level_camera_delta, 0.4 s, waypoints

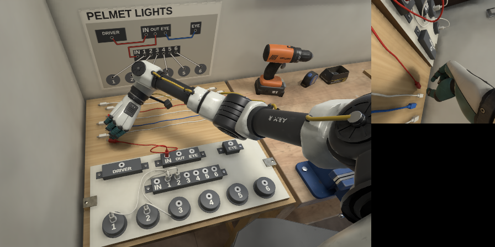R -218 617 504, -65 76 2, -9 -5 -99, 10, tips 15 29 125, 15 65 125, 6 44 74, -10 40 66, -22 39 59. Base. Camera 677, 3 74 67, 100 -4 0

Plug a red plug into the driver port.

R493546502500499500501t500500500i500500500m500500500r500500499l500500500 B500500500
